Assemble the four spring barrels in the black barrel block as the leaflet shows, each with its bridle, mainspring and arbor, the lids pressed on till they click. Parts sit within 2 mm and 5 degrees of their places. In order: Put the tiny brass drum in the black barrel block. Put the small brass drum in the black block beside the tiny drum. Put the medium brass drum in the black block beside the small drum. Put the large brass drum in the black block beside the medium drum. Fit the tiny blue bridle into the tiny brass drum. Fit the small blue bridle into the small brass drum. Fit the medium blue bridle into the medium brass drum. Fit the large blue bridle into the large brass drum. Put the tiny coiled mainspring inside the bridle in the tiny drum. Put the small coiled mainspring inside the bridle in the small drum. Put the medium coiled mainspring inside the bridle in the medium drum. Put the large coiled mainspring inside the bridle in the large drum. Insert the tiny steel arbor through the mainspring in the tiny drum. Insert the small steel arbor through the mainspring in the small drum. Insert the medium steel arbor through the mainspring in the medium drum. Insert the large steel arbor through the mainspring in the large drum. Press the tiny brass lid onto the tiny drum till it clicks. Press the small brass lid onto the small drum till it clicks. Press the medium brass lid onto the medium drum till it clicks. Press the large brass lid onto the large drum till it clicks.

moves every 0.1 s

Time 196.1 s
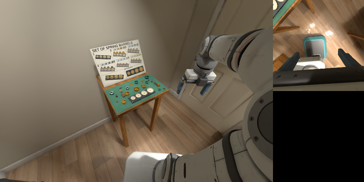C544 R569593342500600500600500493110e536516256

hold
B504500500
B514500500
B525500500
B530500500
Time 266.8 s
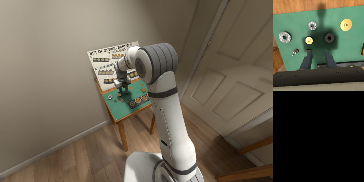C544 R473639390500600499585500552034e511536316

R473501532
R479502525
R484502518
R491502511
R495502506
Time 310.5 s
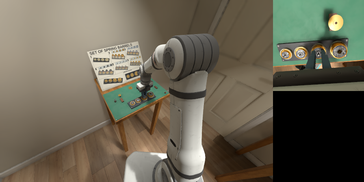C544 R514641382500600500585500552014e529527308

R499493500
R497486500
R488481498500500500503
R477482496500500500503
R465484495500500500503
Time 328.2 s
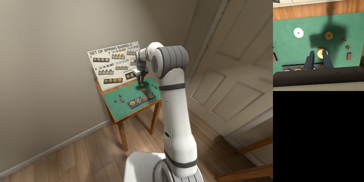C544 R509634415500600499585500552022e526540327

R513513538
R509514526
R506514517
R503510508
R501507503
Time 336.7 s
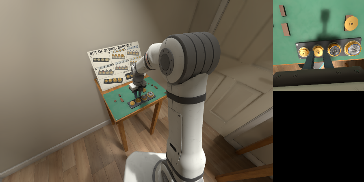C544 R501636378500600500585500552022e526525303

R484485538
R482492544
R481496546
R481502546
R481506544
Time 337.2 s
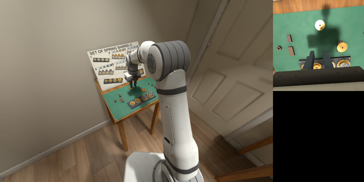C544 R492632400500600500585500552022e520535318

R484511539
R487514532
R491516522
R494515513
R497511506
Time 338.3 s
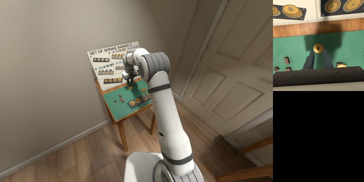C544 R486641415500600500585500552022e515548332

R500510500
R500518500
R500521500
R500517500
R500511499
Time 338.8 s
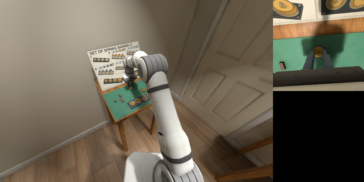C544 R486648415500600500585500552022e514550334

R500506499
R500503500
hold
hold
R500500500500500500486
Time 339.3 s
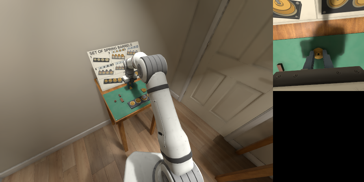C544 R486650415500600500585500552022e514551335

hold
hold
hold
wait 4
R500493499
R501486498
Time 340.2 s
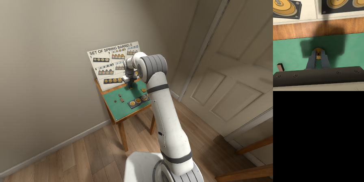C544 R486650415500600500585500552012e514551334

R506480492
R513479484
R522481475
R528484469
R531489465
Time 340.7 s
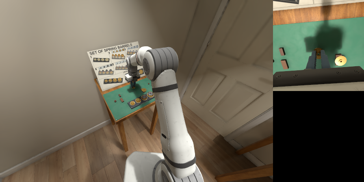C544 R494640406500600500585500552012e519540325

R531492464
R531496464
R530497465
R527499469
R522500474
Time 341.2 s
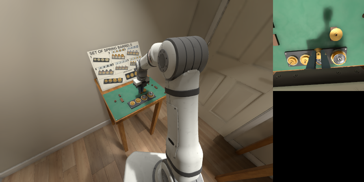C544 R509638388500600500585500552012e528529310

R516502482
R510502489
R505501494
R502501496
hold
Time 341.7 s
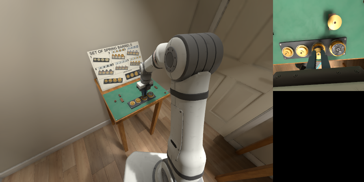C544 R514638382500600500585500552012e530526306

hold
hold
R500500500
R500502501
R500503501
R500505500
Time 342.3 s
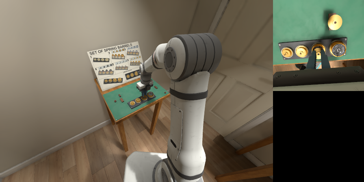C544 R514640382500600500585500552012e530527306

R500505500
R500500500
hold
hold
hold
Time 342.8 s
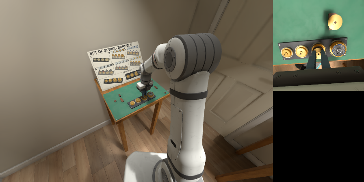C544 R514640382500600500585500552012e530527307

hold
hold
R500498500
R500496500
R500496499
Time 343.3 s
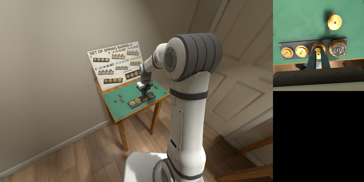C544 R514639382500600500585500552012e530526306

R500497499
hold
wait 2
R500501500
R500502500
R501503500
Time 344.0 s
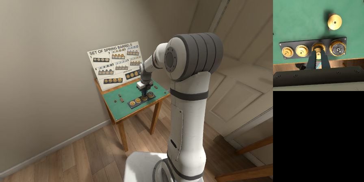C544 R514639382500600500585500552012e530526306

R501504500
R500505500
R500506500
R500507500
R500506500
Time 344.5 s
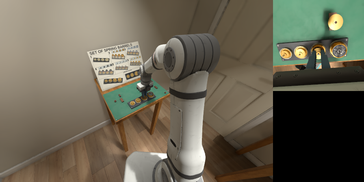C544 R514642382500600500585500552012e530527308

R500504500
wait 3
R500502500
R500503500
R500504500
R500506500
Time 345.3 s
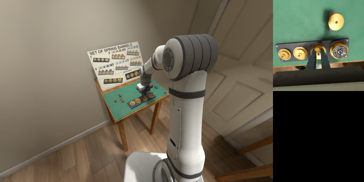C544 R514643382500600500585500552012e529528309

hold
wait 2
R500502500
R500500500500500500510
R500499500500500500509
hold
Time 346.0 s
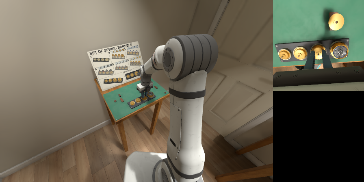C544 R514643382500600500585500552022e529527308

hold
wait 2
R500493500
R500484501
R500476508500500500503
R501475518
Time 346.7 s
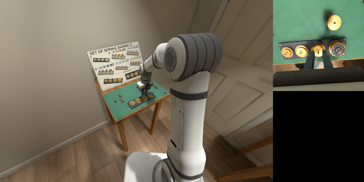C544 R514637383500600500585500552021e530526306

R502481534
R503491545
R502504545
R502513537
R501517524
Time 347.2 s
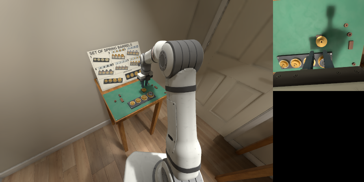C544 R516635402500600499585501552024e529534319

R501517513
R500513505
R500507502
R500503500
hold
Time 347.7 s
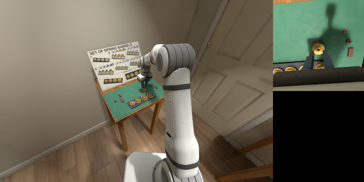C544 R516640406500600500585500552024e529538324

hold
hold
R500508500
R500515500
R500518500
R500513500
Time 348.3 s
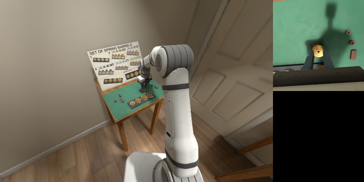C544 R516645406500600500585500552024e529539326

R500508500
R500505500
hold
hold
R500500500501500500485
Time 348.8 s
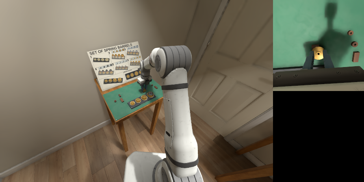C544 R516648406500600500585500552024e528540327

hold
hold
hold
hold
hold
R500493499
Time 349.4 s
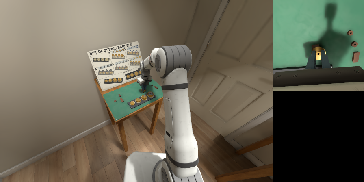C544 R516648406500600501585500552013e528540327

R501487499
R504480494
R509478488
R516480478
R521485472
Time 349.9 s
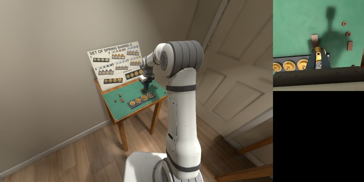C544 R520639400500600501585500552013e531534320

R521492472
R518497476499500499500
R513501482
R508502489
R504502494
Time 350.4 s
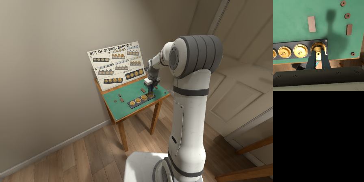C544 R527638390500600500585500552013e534529311

R502501498
R501501499
hold
hold
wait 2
R499501500
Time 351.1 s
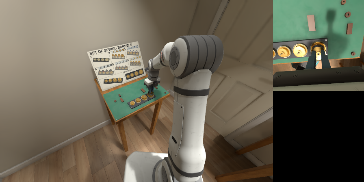C544 R528638390501600500585499552013e534528311

R499502500
R500504500
R500506500
R500506500
R500506500
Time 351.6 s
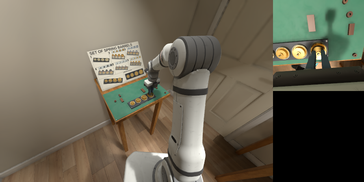C544 R528641390501600500585499552013e534529312

R500506500
R500505500
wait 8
R500501500
R500503500
R500504500
R500506500
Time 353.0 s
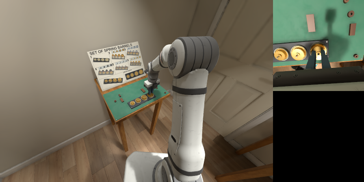C544 R528642390500600500585499552013e534530313

hold
hold
R500507500
R500508500
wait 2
R500504500
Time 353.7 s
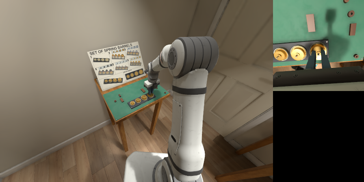C544 R528643390500600500585500552013e534530314

R500500500500500500510
R500499500500500500508
hold
hold
hold
hold
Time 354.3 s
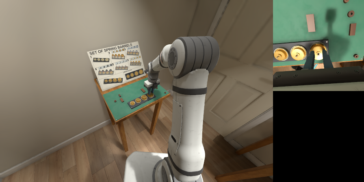C544 R528642390500600500585500552021e534530313

R500493500
R500485500500500500539
R502475501
R505468502
R512462507
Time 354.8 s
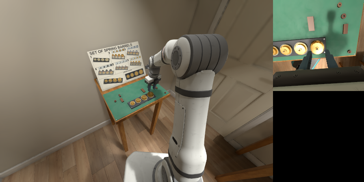C544 R529631391500600500585500552041e535527309

R519460511
R523464514
R523470513
R518479511
R513487508
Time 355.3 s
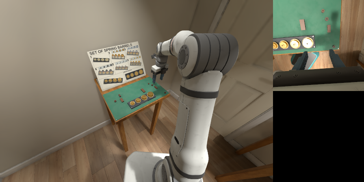C544 R539616397500600500585500552060e539527308

R507494504
hold
hold
R499500500
hold
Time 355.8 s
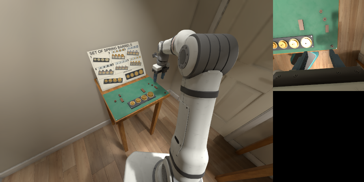C544 R540615398500600500585500552060e539527308

hold
hold
hold
hold
hold
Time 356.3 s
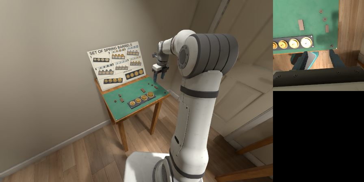C544 R540615398500600500585500552060e539527308

done
